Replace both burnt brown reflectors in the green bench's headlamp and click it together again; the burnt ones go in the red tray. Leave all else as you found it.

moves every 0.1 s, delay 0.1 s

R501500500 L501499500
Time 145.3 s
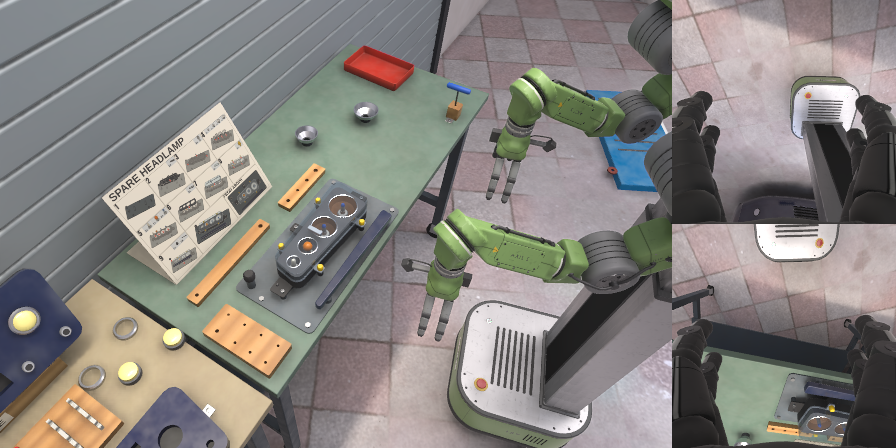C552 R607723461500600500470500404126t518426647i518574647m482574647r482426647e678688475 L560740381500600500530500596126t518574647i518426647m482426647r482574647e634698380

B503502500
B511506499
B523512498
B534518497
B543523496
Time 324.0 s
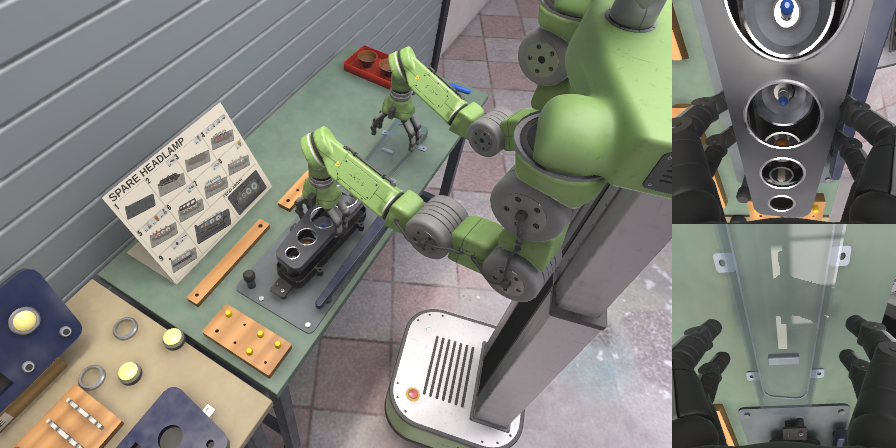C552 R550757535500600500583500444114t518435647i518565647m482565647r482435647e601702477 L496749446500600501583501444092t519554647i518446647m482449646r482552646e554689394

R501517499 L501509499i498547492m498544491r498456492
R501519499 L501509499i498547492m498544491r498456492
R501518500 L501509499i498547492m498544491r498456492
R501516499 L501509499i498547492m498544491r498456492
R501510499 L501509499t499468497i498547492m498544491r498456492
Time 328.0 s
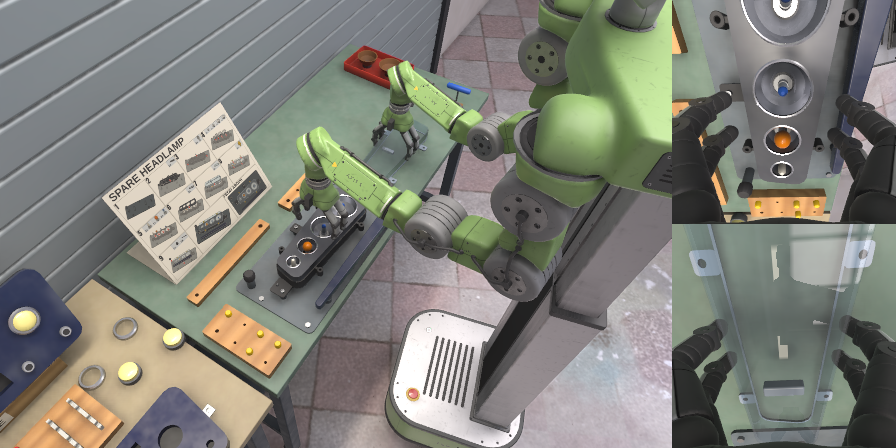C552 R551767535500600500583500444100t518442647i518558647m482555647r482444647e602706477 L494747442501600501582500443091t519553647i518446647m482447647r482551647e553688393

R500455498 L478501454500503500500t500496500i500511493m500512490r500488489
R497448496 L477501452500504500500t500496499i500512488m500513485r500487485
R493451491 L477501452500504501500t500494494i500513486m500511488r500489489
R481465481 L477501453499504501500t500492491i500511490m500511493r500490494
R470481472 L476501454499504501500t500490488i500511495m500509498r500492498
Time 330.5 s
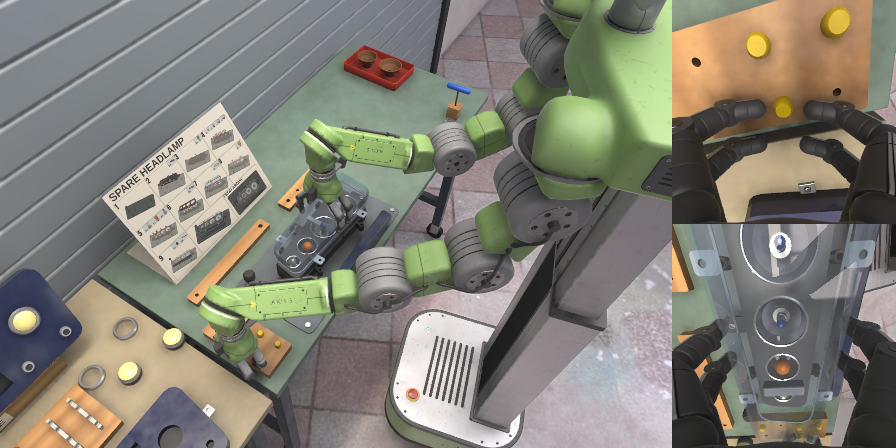C552 R497745447501600500583499444100t518442647i518558647m482555647r482444647e572698458 L451772362500600500568500427030t519523631i518477630m482477630r482523631e527692367

R501499501500500501500
R501499501
hold
hold
Li500499500
R502498502 L502499502
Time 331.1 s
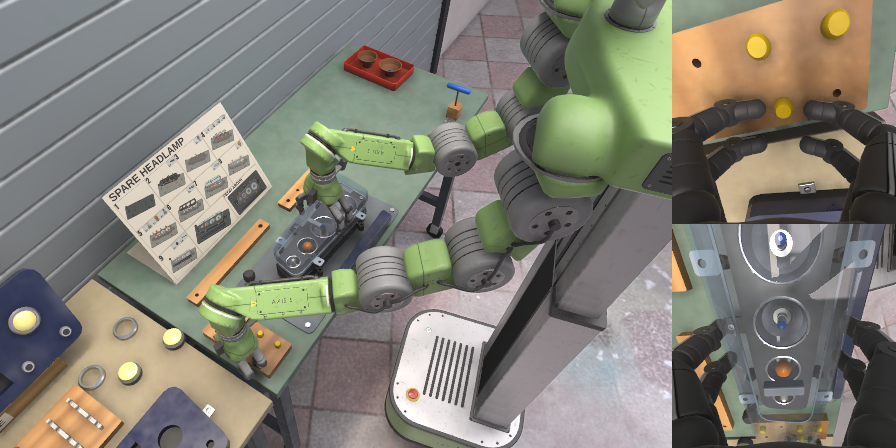C552 R497746447500600500583500444100t518442647i518558647m482555647r482444647e572698458 L451772362500600500568500427030t519523631i518477630m482477630r482523631e527692367

R502498503
L502499502
Li500500501
hold
hold
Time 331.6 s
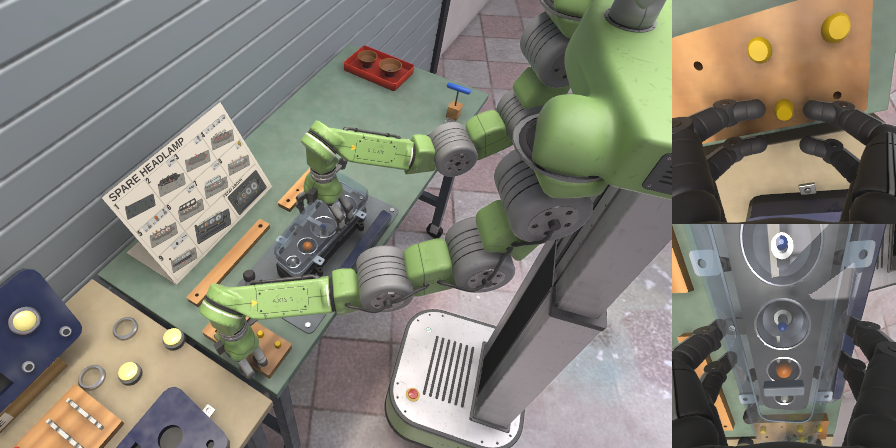C552 R497745447500600500583500444100t518442647i518558647m482555647r482444647e572698458 L452772363500600500568500427030t519523631i518477630m482477630r482523631e527692367

R501504500
R501509500499500501500
R501511501
R501510501
R501509501
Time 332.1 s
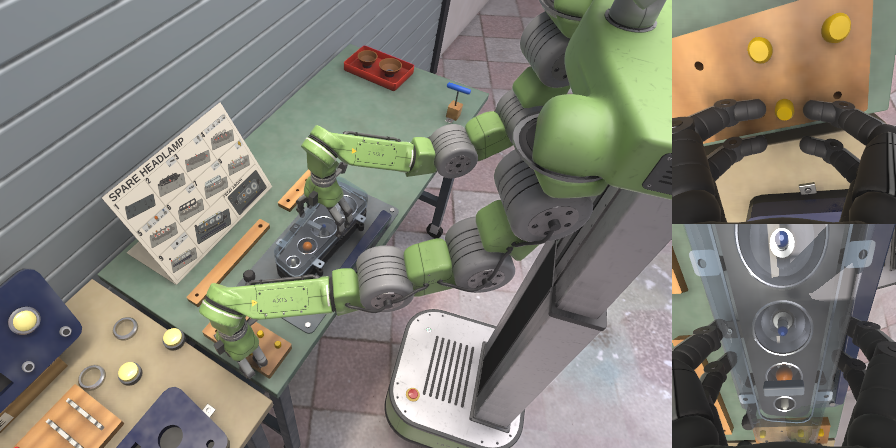C552 R497750447499600500583500444100t518442647i518558647m482555647r482444647e573700458 L452772363500600500568500427030t519523631i518477631m482477630r482523631e527692367

R502509500
R502508501
R502507500
R501504501
hold
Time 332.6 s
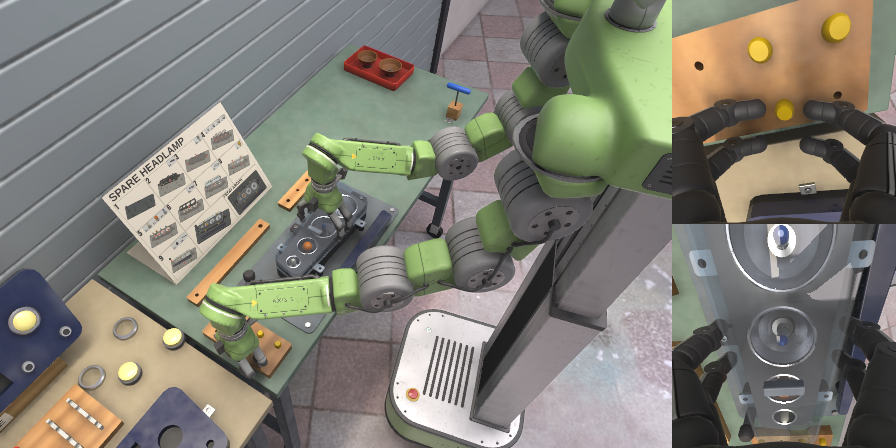C552 R497754447499600500583500444100t518442647i518558647m482555647r482444647e574702458 L452772363500600500568500427030t519523631i518477631m482477630r482523631e527692367

hold
Li500499500
R502500500t500528499i500456496m500457495r500542495 Lt500497500i500502500m500503500r500497500
Rt500510501i500485501m500485501r500515501 Lt500495500i500505500m500505500r500495500
Rt500499500i500501500m500501500r500499500 Lr500495500
Rt500499500i500501500m500501500r500499500 Lt500497500i500505500m500505500r500495500
R501500501t500499500i500501500m500501500r500499500 Lt500498500i500505500m500505500r500495500
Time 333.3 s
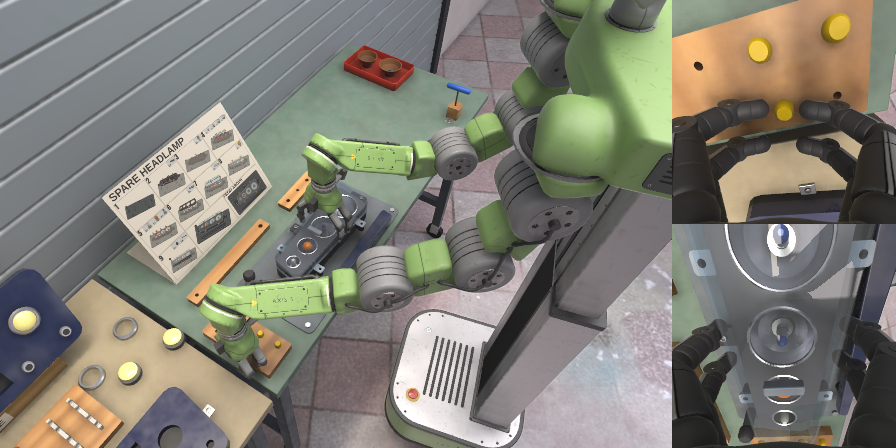C552 R497755447500600499583500444102t518440647i518559647m482557647r482443647e574702458 L452772363500600500568500427022t519519631i518481630m482481630r482519631e527692367

Rt500498500i500501500m500501500r500498500 Lt500498500i500505500m500505500r500495500
Rt500494500i500505501m500506501r500495501 Lt500497500i500505500m500505500r500495500
Ri500508500m500508500r500493500 Lt500497500i500505500m500505500r500495500
Rt500497500i500505500m500505500r500496500 Lt500499500i500502500m500505500r500495500
Rt501500500i500500499 Lt500501500i500499500m500505500r500495500
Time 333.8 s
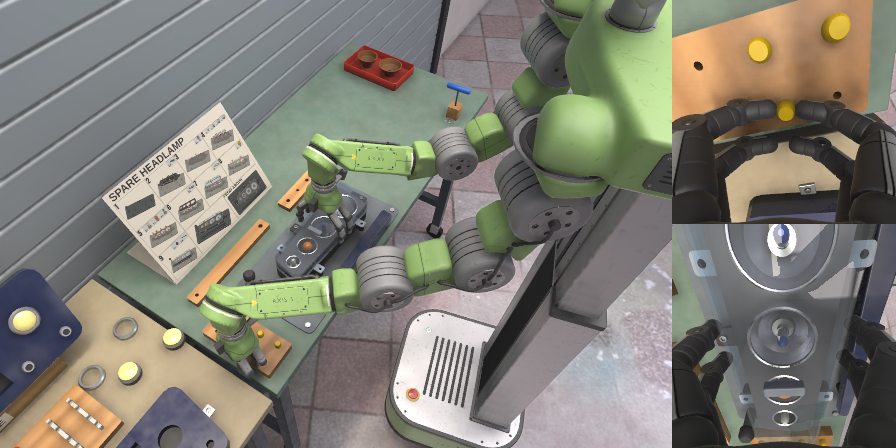C552 R497755447499600499583500444117t518434647i518566647m482565647r482436647e574702458 L452772363500600500568500427013t519516631i518487631m482489631r482511631e527692367

Rt501501500i500498500 Lm500505500r500495500
Rr500500499 Lm500505500r500495500
Rt500501500 Lt500497499i500504498m500502498r500498498
Lt500494498i500508497m500505496r500495496
Lt500492496i500511494m500508493r500492493
